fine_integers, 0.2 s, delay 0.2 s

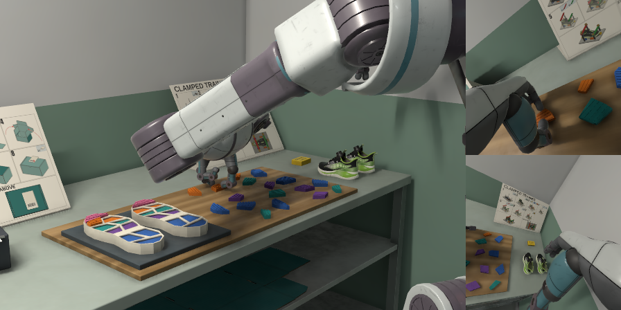R 651 -183 333, 0 0 -100, 100 0 0, 119, tips 21 -14 152, 30 130 154, 6 130 155. L 765 234 18, 0 0 -100, -76 -65 0, 11, tips 24 -35 132, 27 -79 135, 9 -54 91. Base. Camera -872 719 539, 92 -30 -24, -31 -95 0
65080,-18310,33293,22210,22208,4,11900,2127,-1355,15192,2995,12957,15361,573,13026,15452,76540,23389,1802,28514,-13124,-65,1110,2432,-3482,13244,2661,-7852,13488,867,-5412,9088,0,0,0

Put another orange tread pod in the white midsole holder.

65067,-18320,33323,22210,22206,11,11900,2124,-1353,15192,2996,12954,15362,572,13023,15453,75708,24437,4622,28515,-13129,-56,0,2415,-3939,13213,2657,-7415,13381,867,-5411,8542,3,-10,1
